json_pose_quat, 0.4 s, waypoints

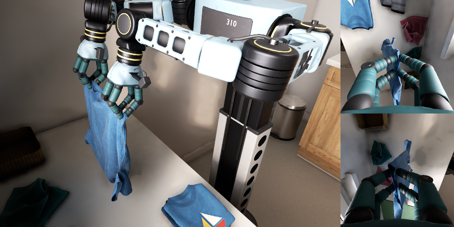R 485 -193 383, 26 0 -97, -97 1 -26, 0, tips 19 -11 130, 19 5 127, -19 6 128, -19 -7 129. L 484 2 384, 26 0 -96, 96 -1 26, 0, tips 20 9 128, 19 -7 128, -19 -9 129, -19 7 128. Base. Camera 728 520 759, -51 -65 -56, -79 61 3
{"right": {"position": [0.485, -0.193, 0.383], "rotation": [0.095, -0.699, 0.702, -0.091], "gripper": 0.000, "thumb": [0.019, -0.011, 0.130], "index": [0.019, 0.005, 0.127], "middle": [-0.019, 0.006, 0.128], "ring": [-0.019, -0.007, 0.129]}, "left": {"position": [0.484, 0.002, 0.384], "rotation": [0.093, 0.704, 0.698, 0.094], "gripper": 0.000, "thumb": [0.020, 0.009, 0.128], "index": [0.019, -0.007, 0.128], "middle": [-0.019, -0.009, 0.129], "ring": [-0.019, 0.007, 0.128]}, "base": [0.000, 0.000, 0.000]}

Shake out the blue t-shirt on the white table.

{"right": {"position": [0.502, -0.194, 0.382], "rotation": [0.095, -0.700, 0.702, -0.093], "thumb": [0.019, 0.009, 0.119], "index": [0.019, -0.018, 0.112], "middle": [-0.019, -0.020, 0.111], "ring": [-0.019, 0.019, 0.111]}, "left": {"position": [0.503, 0.002, 0.382], "rotation": [0.091, 0.702, 0.701, 0.088], "thumb": [0.019, -0.008, 0.120], "index": [0.019, 0.018, 0.112], "middle": [-0.019, 0.018, 0.112], "ring": [-0.019, -0.019, 0.111]}}
